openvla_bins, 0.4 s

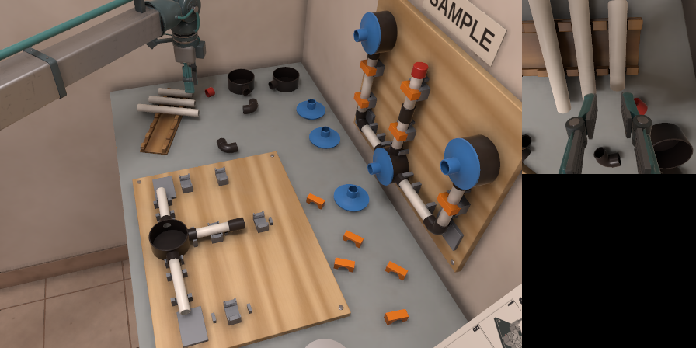R -193 -249 1269, -1 70 72, 12 -71 69, 28. Base. Camera 1662, 1 -69 -72

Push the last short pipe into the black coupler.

126 128 132 128 128 128 74 128 128 128
